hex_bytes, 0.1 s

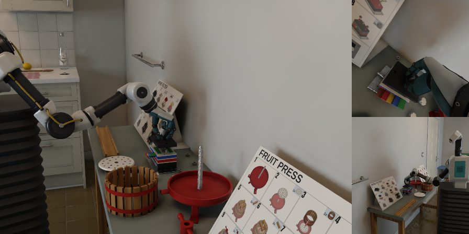R -47 466 1350, 1 100 0, 93 -1 36, 17, tips 14 30 124, 24 62 125, 6 62 125, -10 43 56, -22 42 51. Base. Camera 596, 0 27 96, 100 -1 0

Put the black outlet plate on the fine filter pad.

802804808800800800FB5800800800800800800800800800800800800800800800800800800
